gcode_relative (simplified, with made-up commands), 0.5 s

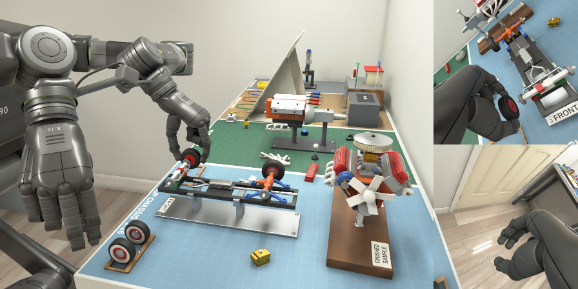R 513 -321 912, 0 0 -100, 62 -78 0, 19, tips 15 30 124, 24 64 125, 6 64 125, -10 40 66, -22 40 59. L 526 16 869, 0 0 -100, -100 -1 0, 25, tips 15 -19 124, 15 -73 125, 6 -45 63, -10 -43 56, -22 -42 51. Base. Camera 790 -640 1181, -28 88 -38, 96 29 -2

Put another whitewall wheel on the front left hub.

T1 G91 G1 X0.0 Y0.0 Z0.0 A0.0 B0.0 C0.0 S19.5
T2 G91 G1 X0.3 Y-12.7 Z0.5 A0.2 B0.1 C0.0 S9.5
